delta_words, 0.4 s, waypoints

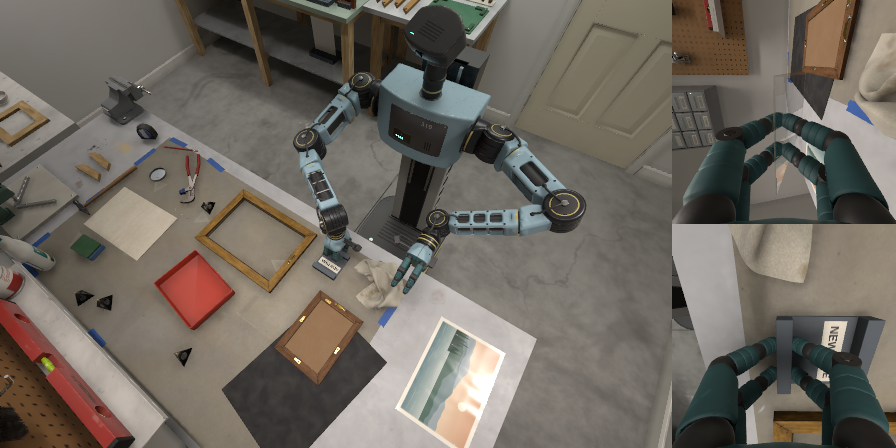R -49 1027 491, 0 100 0, -56 0 -83, 10, tips 19 -12 130, 19 13 130, -19 13 130, -19 -13 130. L 132 899 315, -57 19 -80, 11 98 16, 0, tips 19 4 128, 19 -7 130, -19 -7 130, -19 4 128. Base. Camera 1047, -5 86 50, 100 6 0

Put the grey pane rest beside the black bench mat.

R up 14 close 10t500525486i500463474m500463474r500536475 L right 0 tipaway 0t500484492i500541460m500541461r500473483 B500500500
